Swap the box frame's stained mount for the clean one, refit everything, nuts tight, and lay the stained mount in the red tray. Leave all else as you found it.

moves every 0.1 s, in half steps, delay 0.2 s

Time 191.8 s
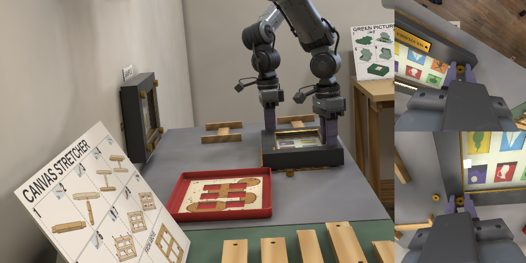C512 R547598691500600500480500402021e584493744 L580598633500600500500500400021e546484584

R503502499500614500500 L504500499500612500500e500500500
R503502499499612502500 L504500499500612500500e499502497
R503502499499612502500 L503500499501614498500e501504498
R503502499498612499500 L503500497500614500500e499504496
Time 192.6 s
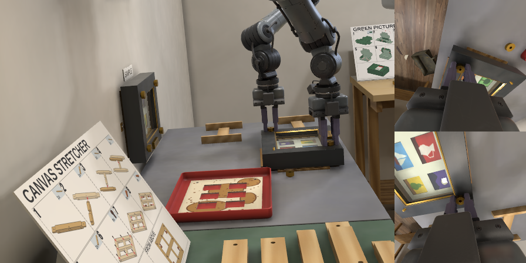C512 R548598692500600500406500534021e588500745 L580598633500600500401500514021e546484584

R501502498500612500500 L501500498500612500500e500498500
R501502498499614502500 L501500498500612500500e501500503
R501502498499614502500 L501500498500614500500e500500500
R501502498500606500510 L501502498500606500510
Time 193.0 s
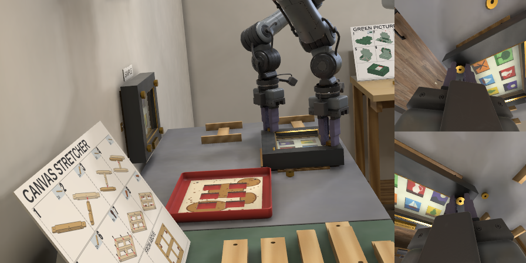C512 R548598691500600500464500593021e590504745 L580598633500600500446500584021e546484584

R500502500500564500508 L501500498500564500508
R500502500500522500500 L501500498500522500500
hold
hold
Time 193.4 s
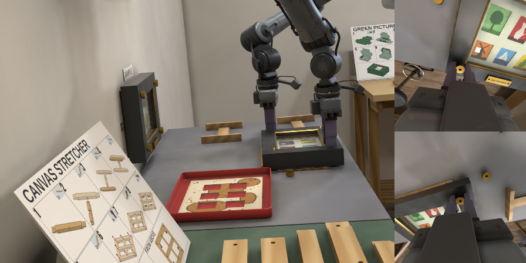C512 R548598691500600500524500597031e591506745 L580598633500600500504500600021e546482586

hold
L499500502
hold
hold
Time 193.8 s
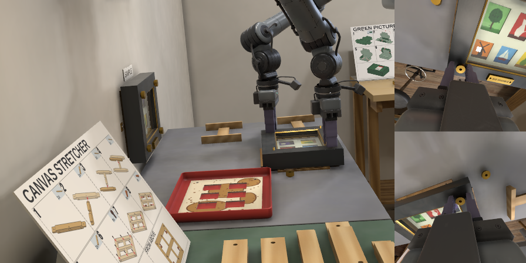C512 R548598691500600500524500597029e591506745 L580598633500600500504500600029e546482586

R500500500500452500500 L500500500500452500500
R500500500500406500500e493484502 L500500500500406500500
R500500500500390500500 L500502500500390500500
R498498499500388500500 L500500500500388500500
R502500501500386500500 L500500500498386499500
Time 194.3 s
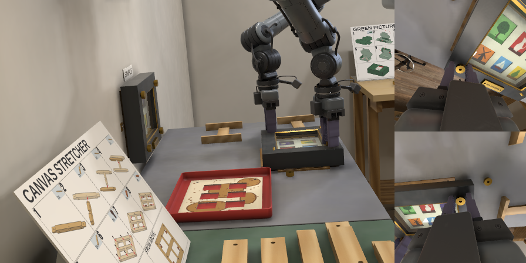C512 R548598691500600500479500598029e590503745 L580598633500600500460500592029e546487582

R500500500500386500500e489482501 L498500499498386499500
R500500500500386500500 L500500500500388500500
R499498497500388500500 L500500500499388502500
R501500498500388500500 L500500500499388502500
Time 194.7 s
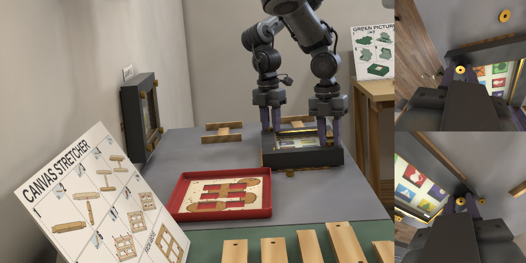C512 R548598691500600500412500548029e588500745 L580598633501600500404501529029e546496576

R502500501500388500500e490482499 L500502500500388500500e506524487
R500500500500386500500 L500500500500386500500e501506496
R498500499500388500500 L499500502500388500500e502502501
R499500502502388501500 L500500500500388500500e499496502
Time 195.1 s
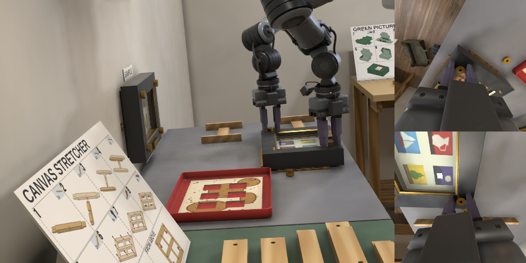C512 R548598691500600500406500465029e586496745 L580598632500600500415500447029e547501573

R500500500500388500500 L501500498500386500500e500500500
R500500500500386500500 L500500500500388500500e499498502
R500500500500386500500 L500500500498388499500e501502503
R500500500500388500500 L500500500498388499500e501502503
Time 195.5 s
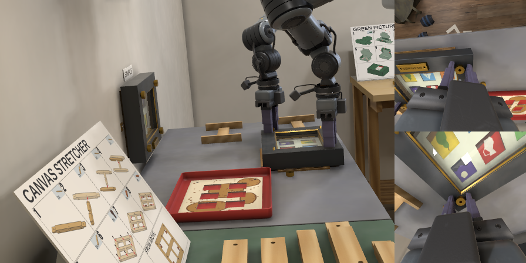C512 R548598691500600500465500407029e584493744 L580598632500600500485500401029e547500573

R500500500500388500500 L500500500500386500500e501502498
R500500500500388500500 L500500500500386500500e500498500
R500500500500388500500 L500500500500388500500e500500500
R500500500500388500500 L500500500500388500500e499498502
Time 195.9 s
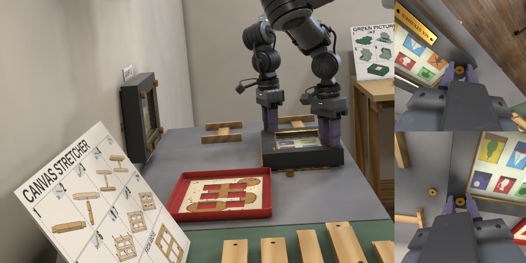C512 R548598691500600500548500412029e581489743 L580598633500600500565500424029e548501573

R500498500500388500500 L500500500500388500500e500502500
R500498500500388500500 L500500500500388500500e499498502
R500500500500386500500 L500500500500386500500e500500500
R500500500500386500500 L500498500500388500500e500498500
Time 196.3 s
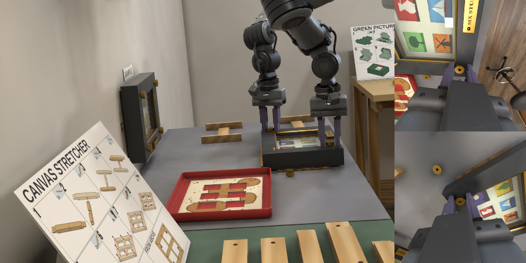C512 R548598691500600500598500478029e579485742 L580598633500600500600500499029e547501574

R501500498500396500471 L500500500501396498471
R500500500500436500500 L500500500501434498500
R500500500500478500500
hold
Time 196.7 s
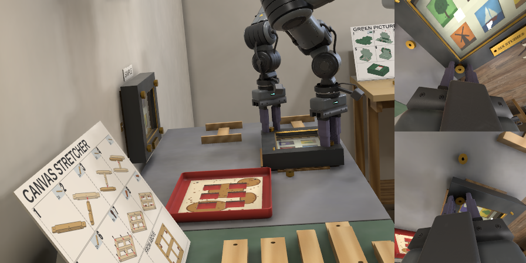C512 R548598691500600500584500554029e577481740 L580598633500600500572499570029e548503572

hold
hold
hold
hold
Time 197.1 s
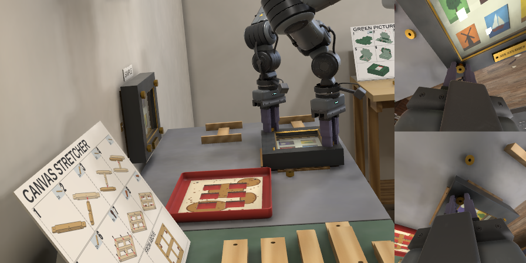C512 R548598691500600500582500557020e577481740 L580598632501600500569499572021e548503572

R500500500500546500500 L499500502500546500500e495480515
R500500500500594500500 L499500502500594500500
R502500501500612500500 L499500502500612500500
R502500501500612500500 L501500503502614501500e495464523
R502500501500612500500 L501500503502614501500
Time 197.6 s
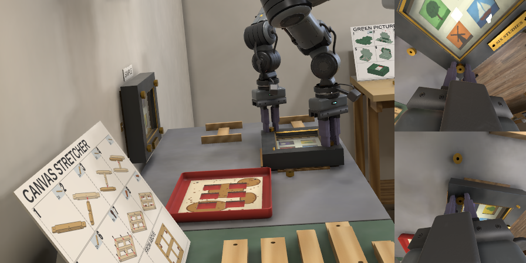C512 R548598691500600500600500504020e579484742 L580598632501600500597499525021e547498575

R502500501500614500500 L501500503502614501500
R502500501500614500500 L503500503502612501500e497460529
R502500501500612500500e509516505 L504500501500612500500
R504500501500612500500 L504500501500614500500
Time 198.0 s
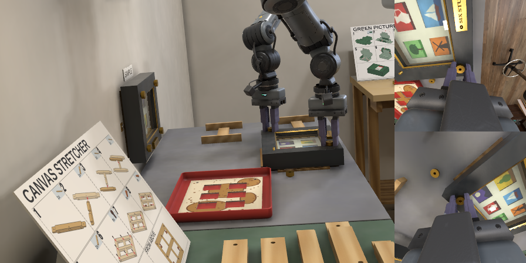C512 R547598691500600500569500427020e581489743 L580598632501600500582500443021e546489580

R504500501499614502500 L504500501502614501500e501484511
R504500499499614502500 L504500501502612501500e501494504
R504500499500612500500 L504500499500612500500e501502503
R504500499498612499500 L504500499500612500500e501506498
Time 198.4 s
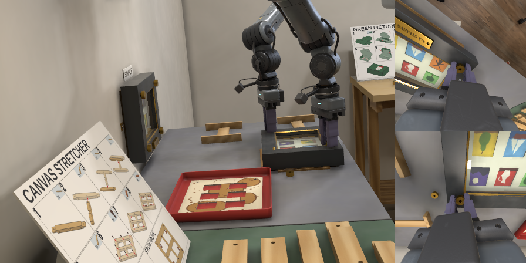C512 R547598691499600500490500401020e584493744 L580598633500600500511500401021e546484584

R504500499498612499500 L504500499501614498500e500498500
R503500499498612499500 L504500499501614498500e500498500
R503500497498614499500 L505500497500614500500e500500500
R503500497498614499500 L505500497500612500500e501506498
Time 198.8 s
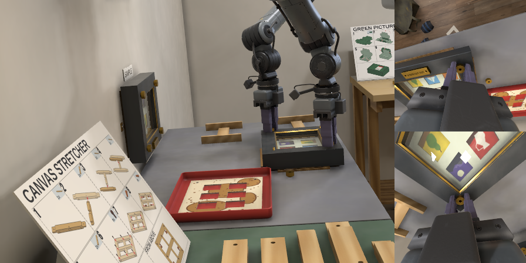C512 R547598692500600500419500442020e586496745 L580598633500600500432500427021e546484584

R503502497498612499500 L503500497500612500500e500498500
R503502497498612499500 L503502497500614500500e500500500
R501502496498614499500 L503502497500614500500e499506496
R501502498500614500500 L503502497500612500500e500500500
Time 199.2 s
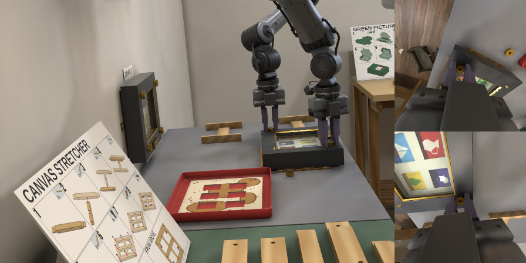C512 R548598692500600500406500534020e588500745 L580598633500600500401500514021e546484584

R501502498499612502500 L501502496500612500500e502504501
R501502498499612502500 L501502496500614500500e501504498
R501502498500614500500 L501502496500614500500e501500503
R501502498500614500500 L501502498500612500500
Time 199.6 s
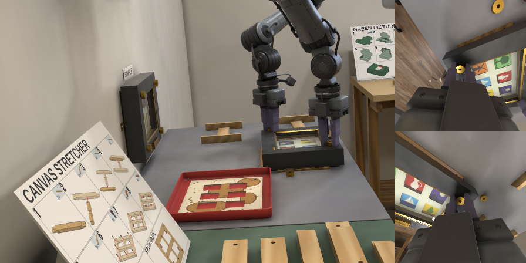C512 R548598691500600500454500589020e590503745 L580598633500600500437500578021e546484584

R501502498500604500510 L501502498500604500510
R500502500500564500509 L501502498500566500508
R500502500499522502500
hold
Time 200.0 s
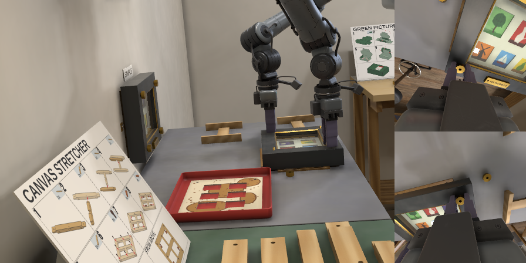C512 R548598691500600500523500597020e591506745 L580598633501600500503500600021e547480588

R500502500500500500500 L500500500500500500500
hold
R498498499
hold
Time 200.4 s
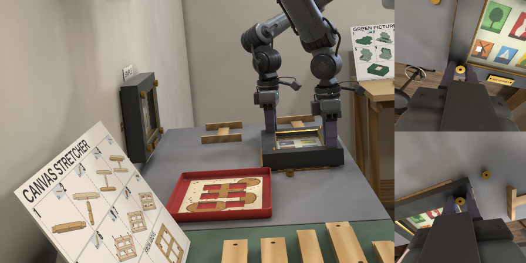C512 R548599691500600500525500597029e591506745 L580598633501600500504500600029e547480588

hold
hold
R500500500500452500500e495488503 L500500500500452500500
R500500500500404500500 L500500500500404500500
R500500500500388500500 L498500499499388502500
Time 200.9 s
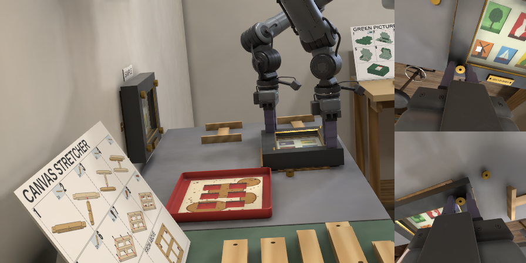C512 R548598691500600500510500599029e591505745 L581598633501600500490500600029e546481587

R500500500500388500500 L500500500500388500500
R500500500500388500500e491482501 L501500503500388500500
R500500500500388500500 L500500500498388499500
R500500500500388500500 L498500499500388500500
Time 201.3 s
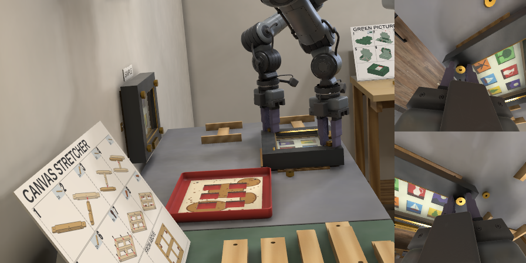C512 R548598691500600500432500573029e589502745 L581598633500600500419500558029e546490580

R502500501503386499500 L500502500500386500500
R501500498502386501500e488482498 L500502500500386500500
R500500500500388500500 L500500500500388500500
R499498502500388500500 L500500500498388499500e505520491
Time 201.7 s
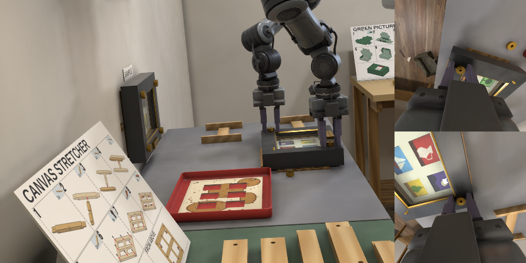C512 R548598691500600500400500497029e587499745 L580598633501600500403501476029e547498575

R500498500500388500500 L500500500498388499500e502504501
R500500500500386500500 L499500502499388502500e499498502
R500500500500386500500 L500500500499388502500e499500502
R500500500500388500500 L500500500500388500500e500500500
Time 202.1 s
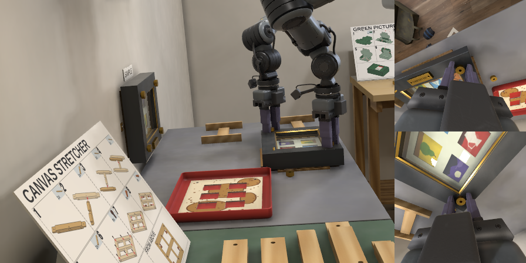C512 R548598691500600500437500422029e585495745 L580598633500600500454500411029e548501574

R500500500500388500500 L500500500500386500500e500500500
R498500499500388500500 L500500500500386500500e500500500
R500500500500388500500 L500500500499388497500e500500500
R500498500500386500500 L500500500499388497500e500500500
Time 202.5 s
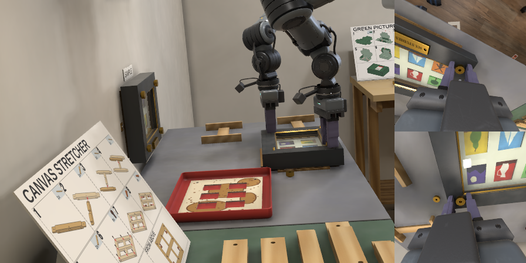C512 R548598691500600500517500401029e583491744 L580598633500600500537500407029e548501574

R500500500500386500500 L500500500500388500500e500500500
R500500500500388500500 L500500500499386502500e500500500
R502500501502388501500 L500500500500386500500e500500500
R500500500500386500500 L500500500500388500500e500500500
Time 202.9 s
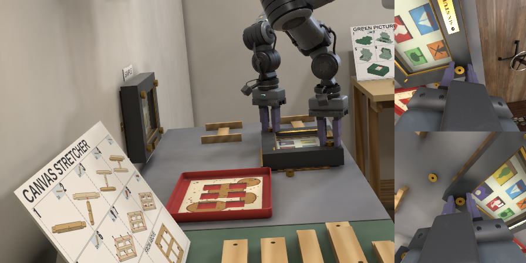C512 R548598691500600500591500458029e581487743 L580598633500600500597500478029e548501574

R500500500500388500500 L501500498498388499500e500500500
R500498500500388500500 L500500500500388500500
R500500500500396500471 L499500502500394500471e506522487
R501500498500434500500 L500500500500434500500
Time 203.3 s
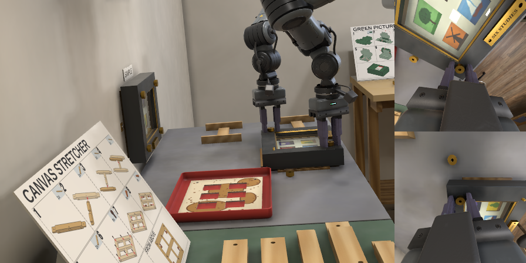C512 R548598691500600500595500531029e578483741 L580598633500600500587500549029e548502573

L500500500500478500500
hold
R500500500500500500500
L502500501500500500500
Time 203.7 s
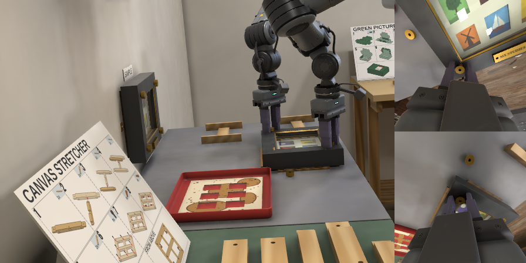C512 R548598691500600500582500557021e577481741 L580598632500600500569500573021e549504572

hold
hold
R499500502500548500500 L502500501500548500500
R499500502500596500500 L502500501500596500500
R499500502500614500500e510516507 L502500501500614500500e490466518
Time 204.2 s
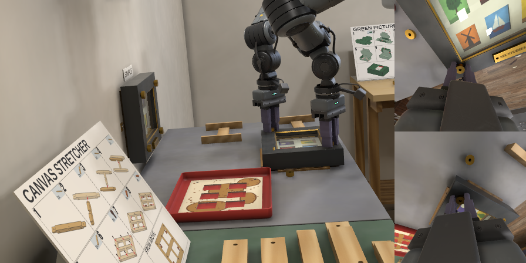C512 R548598691500600500589500545021e578482741 L580598632500600500578500562020e548503572

R501500503500614500500 L502500501500614500500
R501500503500614500500 L502500501500614500500
R502500501500614500500 L502500501500614500500e493462523
R502500501500614500500 L502498501500614500500
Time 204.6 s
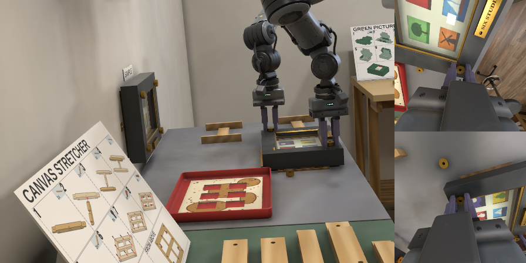C512 R547598691500600500592500462021e580487743 L580598632500600500598500481020e547496576

R504500501500614500500e511516506 L502498501500614500500
R504500501500614500500 L504498501500614500500
R504500501500614500500 L504498501500614500500e500456532
R504500499500616500500 L504498501500614500500e500474519
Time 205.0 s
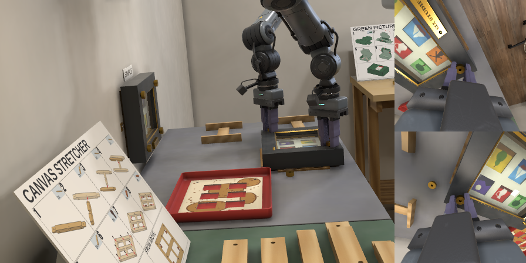C512 R547598691500600500520500402021e582491744 L580599633500600500540500408020e546488582

R504500499500616500500 L504498499500616500500e499494502
R504500499500614500500 L504498499501616498500e499498497
R504500499499614502500 L504498499501614498500e499498497
R505500497497614501500 L504498499500614500500e499496502
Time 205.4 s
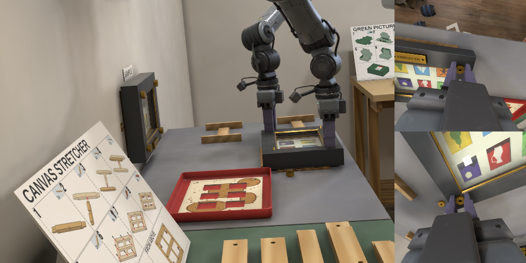C512 R547598692500600501447500415021e585495744 L580599633500600500465500406020e546485584

R503500497498614499500 L503498499500616500500e499504496
R503500499498614499500 L503498499500616500500
R502500501500616500500e506512500 L503498499500616500500e500496500
R502500501500616500500 L501498503500616500500e499510491
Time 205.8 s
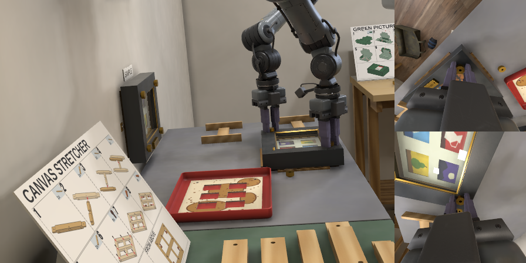C512 R548598691500600500401500485021e587498745 L580599632500600500406500465021e546484585

R502500501500616500500 L501500503501616498500e499500497
R502500501500616500500 L503500503501616498500e500500500
R502500501498616499500 L504500501500616500500e498496499
R501500498498616499500 L503500499500616500500e500500500
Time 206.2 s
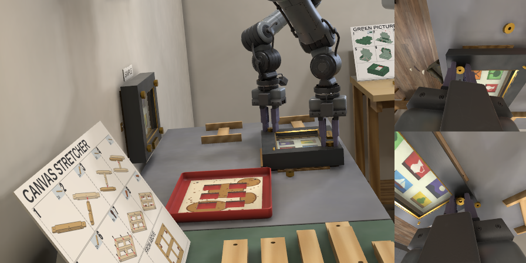C512 R548598691500600500425499566022e589501745 L580598633500600500413500549022e546485584

R501500498500616500500 L503500499500616500500e499500497
R501500498500616500500 L501500498501616498500e499492502
R501500498500608500500 L501500498500608500500
R500500500500568500500 L501500498500568500500
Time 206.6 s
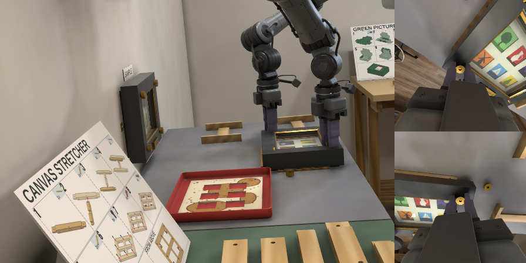C512 R548598691500600500501500600021e590505745 L580598633500600500481500598021e546484584

R500500500500526500500
hold
hold
R500500500500500500513 L498500499500502500513
